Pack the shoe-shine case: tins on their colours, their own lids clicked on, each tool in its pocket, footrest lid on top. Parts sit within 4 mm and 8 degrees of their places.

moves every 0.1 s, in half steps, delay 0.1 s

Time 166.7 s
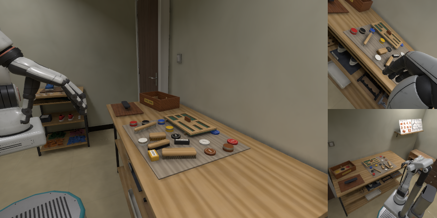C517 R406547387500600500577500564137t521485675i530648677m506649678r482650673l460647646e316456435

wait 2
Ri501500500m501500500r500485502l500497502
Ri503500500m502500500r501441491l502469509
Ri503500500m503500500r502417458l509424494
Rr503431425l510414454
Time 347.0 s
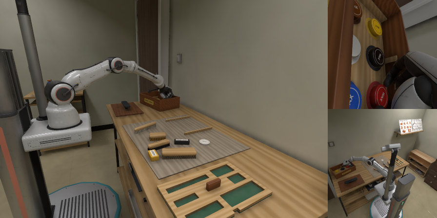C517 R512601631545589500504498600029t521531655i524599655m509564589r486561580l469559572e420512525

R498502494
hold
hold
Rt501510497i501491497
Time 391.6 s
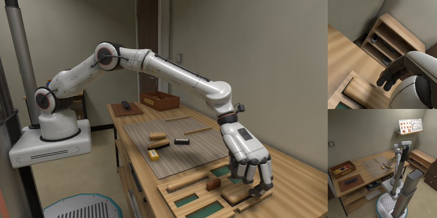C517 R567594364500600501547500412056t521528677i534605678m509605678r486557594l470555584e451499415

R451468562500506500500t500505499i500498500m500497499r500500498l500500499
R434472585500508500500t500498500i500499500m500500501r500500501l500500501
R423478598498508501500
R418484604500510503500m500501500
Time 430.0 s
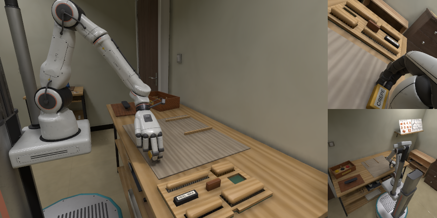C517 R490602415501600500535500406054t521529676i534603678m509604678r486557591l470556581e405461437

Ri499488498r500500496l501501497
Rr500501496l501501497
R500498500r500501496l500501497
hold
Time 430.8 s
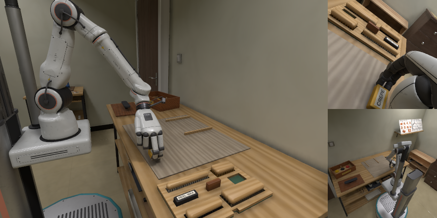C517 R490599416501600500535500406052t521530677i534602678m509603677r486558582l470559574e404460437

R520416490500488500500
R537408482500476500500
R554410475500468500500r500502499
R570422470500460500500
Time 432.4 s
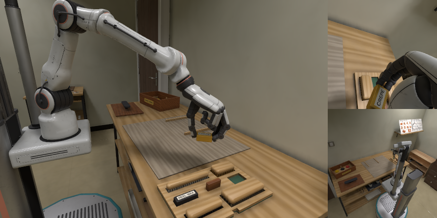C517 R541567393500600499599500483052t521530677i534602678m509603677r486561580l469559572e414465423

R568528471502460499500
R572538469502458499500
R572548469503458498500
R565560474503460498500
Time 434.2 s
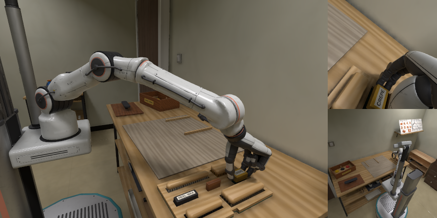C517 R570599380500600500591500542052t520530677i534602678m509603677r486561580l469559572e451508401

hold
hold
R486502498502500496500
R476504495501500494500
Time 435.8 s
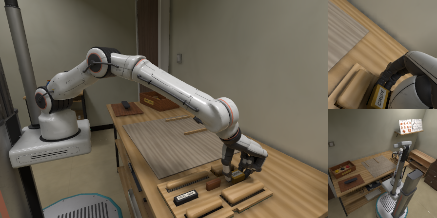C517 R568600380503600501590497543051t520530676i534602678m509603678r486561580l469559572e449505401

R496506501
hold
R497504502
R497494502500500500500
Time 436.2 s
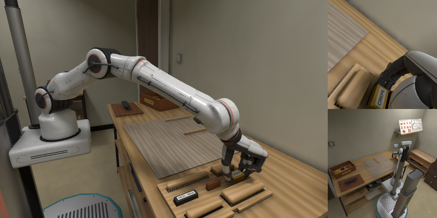C517 R568600380503600502590497543051t520530676i534602678m509603678r486561580l469559572e449505401

R497484502
R498484501
hold
R497496500
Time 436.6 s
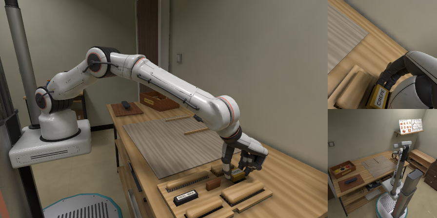C517 R568598380503600502590497544051t521530676i534602678m509603678r486561580l469559572e449504401

hold
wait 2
R505500504501498492500
R512504506505494486500
R510504503513496500500
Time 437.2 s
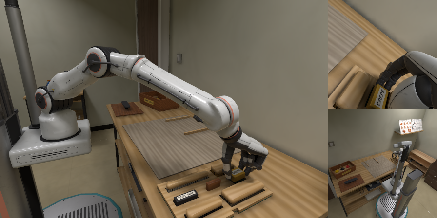C517 R568598380505600502590495544051t521530676i534602678m509603678r486561580l469559572e449504401

R503500498516498515500
R499502496512500513500
R497504500
R500502500500500500500
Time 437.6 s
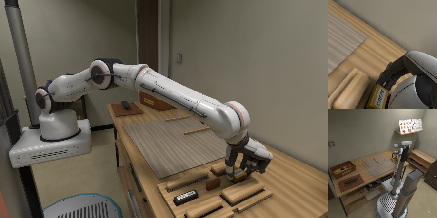C517 R570600380500599511589495545051t521530676i534602678m509603678r486561580l469559572e452515397

R504500499499500498500
R503500500495500494500
R495500504492500486500
R492502506489500486500t500518497
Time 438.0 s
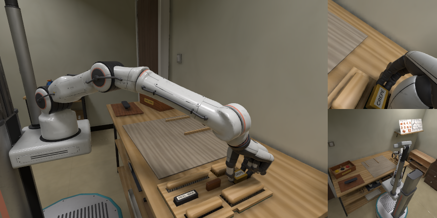C517 R571600380501599510589494545052t522529676i534602678m509602678r486561580l469559572e452515397

R492506506490500490500
R492508503495500494500
R494508502
R496508501499500498500
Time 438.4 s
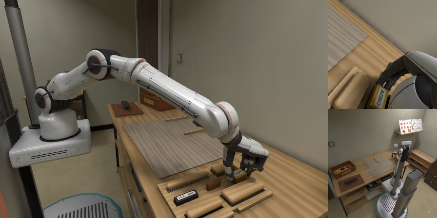C517 R570600381509600504588490546051t521530676i534602678m509603678r486561580l469559572e449506400

hold
hold
R497494500
R498484501500500500500
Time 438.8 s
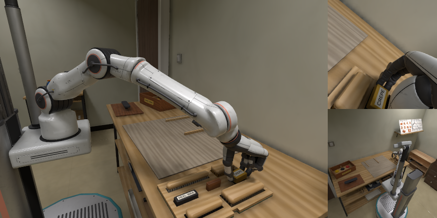C517 R570600381509600503588490546051t521530676i534602678m509603678r486561580l469559572e449505400

R498482501
hold
hold
hold
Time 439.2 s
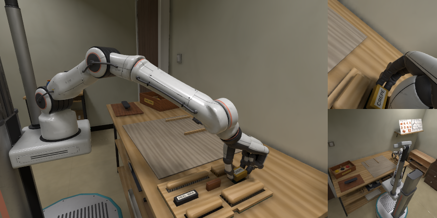C517 R570598381509600503588491546052t521529676i534602678m509603678r486561580l469559572e449504400

R497502502487500500500
R495506504476502498500
R496504505482502499500
R497504502
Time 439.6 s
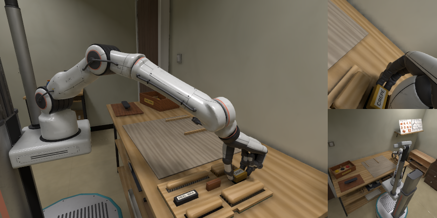C517 R570599381509599495589494546052t521529676i534602678m509603678r486561580l469559572e448501403

R499504506
R500502510
R499500506507498500500
R498502497516498498500
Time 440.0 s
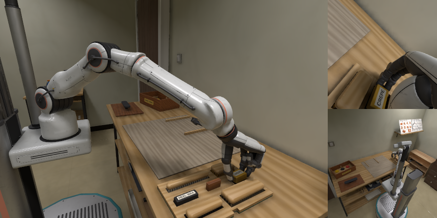C517 R570600381509599492589496545052t521529676i534602678m509603678r486561580l469559572e448500404

R498504491519500498500
R496506491514500499500
R496508495
hold
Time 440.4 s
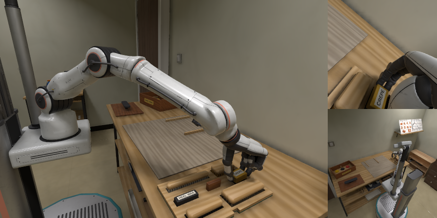C517 R570600381509600502589491545052t521530676i534602678m509603678r486561580l469559572e449505401

R497508500502500499500
hold
R497506500
R497496500
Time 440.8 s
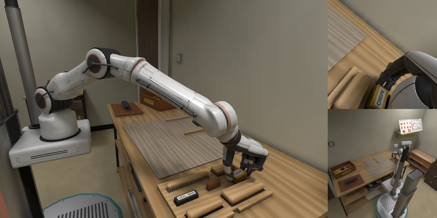C517 R570600381509600504589490545051t521530676i534602678m509603678r486561580l469559572e449505400

R497484502500500500500
R498482501
R498486501499500498500
hold
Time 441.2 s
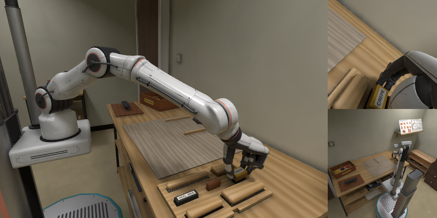C517 R570598381509600503589491545052t521530676i534602678m509603678r486561580l469559572e449504400

hold
R496502505487500500500t500518497
R496506505477498500500
R496506505483498500500
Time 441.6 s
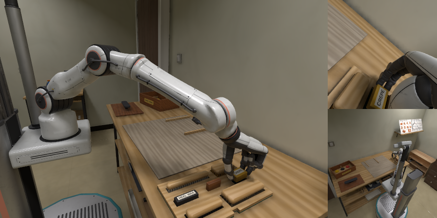C517 R570599381509600497589493546052t520529676i534602678m509603678r486561580l469559572e448503402

R497506502
R499504506
R502500509
R499500506508500497500
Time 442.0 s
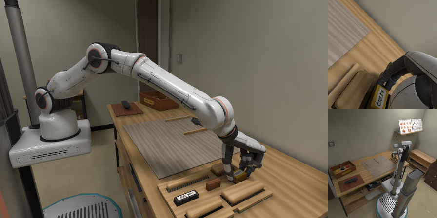C517 R570600381509599492589496546052t519529676i534602678m509603678r486561580l469559572e448501404

R498502497515498496500
R497504492517498500500
R497506492516500501500
R496508495t503518497
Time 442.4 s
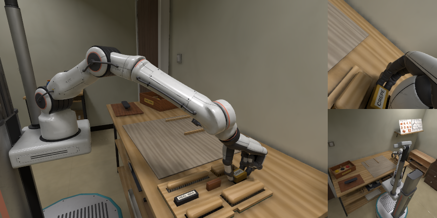C517 R570600381509600501588491546052t519529676i534601678m509602677r486561580l469559572e449504401

hold
hold
R493500498506500491500
R490494497508500484500
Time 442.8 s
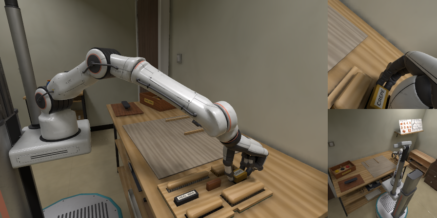C517 R570600381510599504588489546052t520529676i534602678m509602677r486561580l469559572e449505400

R490496500506502488500
R491502502
R491502504
R488502504503500500500
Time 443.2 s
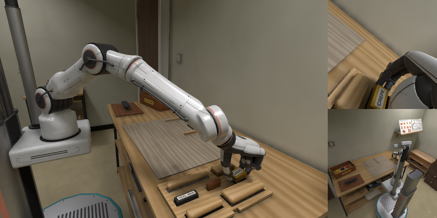C517 R569599381517598507588482545051t520530676i534602678m509603677r486561580l469559572e447502399

R491504502508500504500
R498506497510500507500
R500506497513500508500
R500506497512500506500
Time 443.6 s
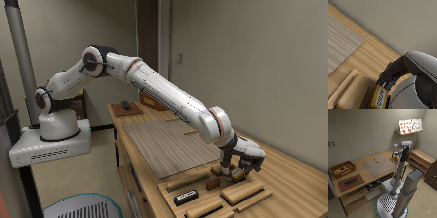C517 R569599381513598512588483544051t519530676i534602678m509603678r486561580l469559572e447504398

R499506498
hold
hold
R500502500492502503500
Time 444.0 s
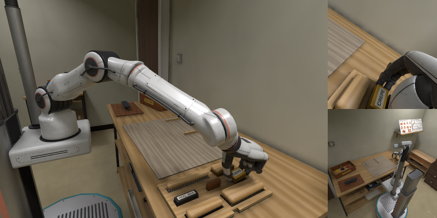C517 R569599381511598516589483543051t520530676i534602678m509603678r486561580l469559572e449508397

R502498499483504508500
R503494500479504508500
R502492503479502506500
R502492506481500504500
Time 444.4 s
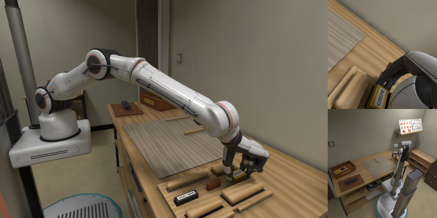C517 R569600380505600504590493543052t521530676i534602678m509603678r486561580l469559572e449506400

R502492506481500504500
R499500506
R498506504496500501500
R500506507
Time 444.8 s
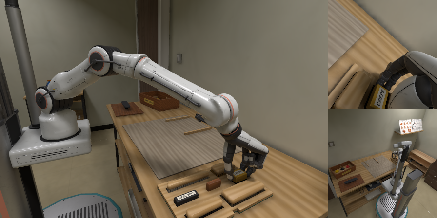C517 R570600380503600493590500543052t521530676i534602678m509603678r486561580l469559572e449503404

R502500513502500499500
R499502508509500498500
R496502495518500497500
R496504491519500496500
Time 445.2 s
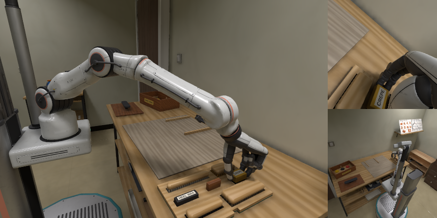C517 R570600382503600497590498543052t520530676i534602678m509603677r486561580l469559572e450504404

R496506491515500496500
hold
R496508498503500500500
hold
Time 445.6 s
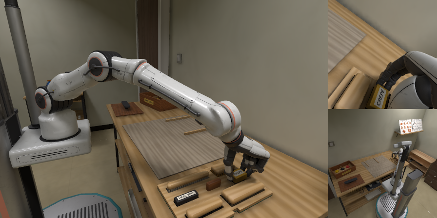C517 R570600381505600506590493542051t521530676i534602678m509603677r486561580l469559572e450508400

hold
R494500499498496497500
R494496499493492498500
R498496501491494504500
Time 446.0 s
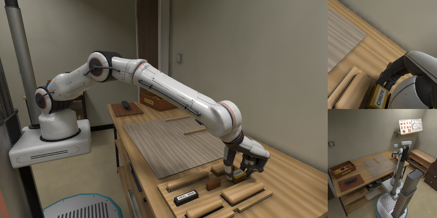C517 R570600381504600505590494544051t521530676i534602678m509603678r486561580l469559572e450508400

R502500503493498510500
R504500505496500508500
R504498505
hold
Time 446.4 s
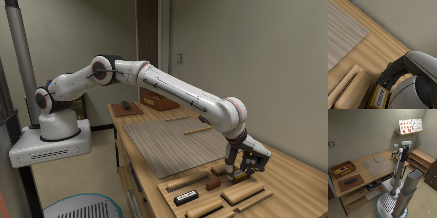C517 R570601381499600501589501545052t521530676i534602678m509603678r486561580l469559572e452511401

hold
hold
Rt501509499i499494499m500496499
Rt500499500i500499500m500499500
Ri500501500m500501500
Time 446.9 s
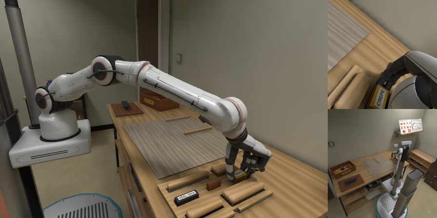C517 R571601381499600501589501545053t521529677i534602678m509603678r486561580l469559572e452511401

Rt500499500i500502500m500502500
Ri500503500m500503500
Rt500499500i500503500m500503500
Rt501495500i500509500m500507500r500497504l501498504
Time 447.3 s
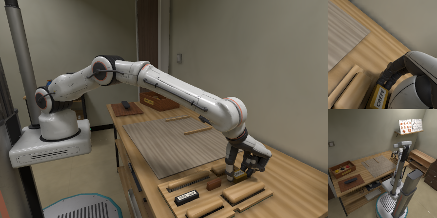C517 R571601381499600501589501545058t521526677i534605678m509606678r486561580l469559572e452511401

Rt501494500i500509500m500505500r500498504l500498504
Rt501497500i500508499r500497509l501498508
Ri500502499r500499506l501498506
R497494500t500501500i500498500l500500505
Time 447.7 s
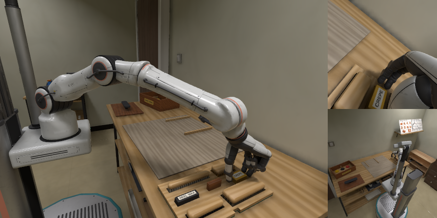C517 R571601381499600501589501545070t521521677i534614678m509611678r486558587l469557579e452511401

R497488500r500500503l500500502
R498482501r500500503l500500503
R498478501i500499500r500500503
R498482501r500500503
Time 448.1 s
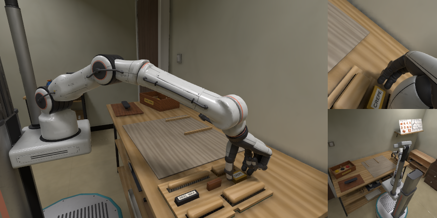C517 R571598381499600500589501545069t522522677i534612678m509611678r486558591l469556583e452510401

Rr500499502l501499501
hold
hold
hold
R496484498500502500500
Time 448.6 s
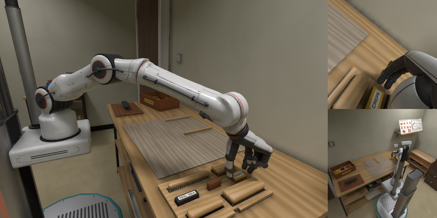C517 R571597381499600501589501545068t522522677i534611678m509611678r486557594l470555585e452510401

R496472491500508500500
R496464478500518500500
R493464468500528500500
R493468460500534500500
